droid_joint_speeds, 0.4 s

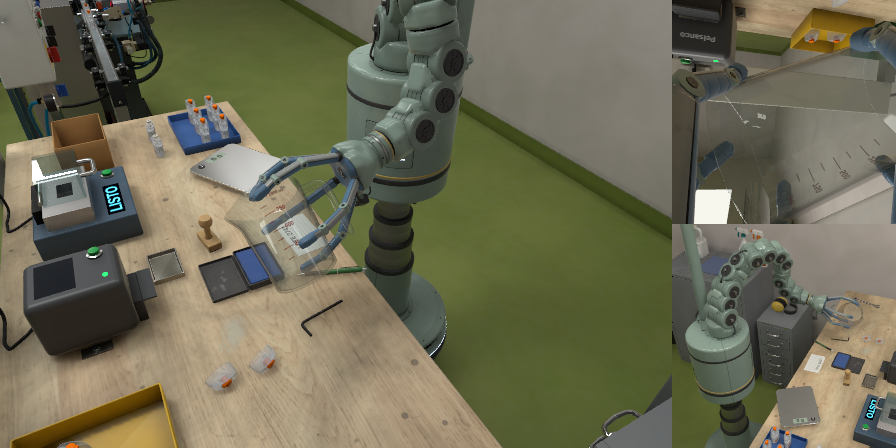R joints -26 17 12 31 46 -27 -55, 650 -70 208, 78 -57 -27, 55 42 72, 134, tips 0 -61 199, 87 -28 190, 55 76 189, -38 52 198, -51 -16 191. Torso joints 266. Camera 1199 212 677, -75 -25 -62, -31 95 0

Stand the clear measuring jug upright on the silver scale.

[-0.23, -0.03, 0.21, -0.01, 0.47, -0.13, -0.63, 0.34, 0.000, 0.000, 0.000, 0.000, 0.000, 0.000, 0.000, 0.000, 0.000, 0.000, 0.000, 0.000, 0.000, 0.000, 0.000, -0.001]
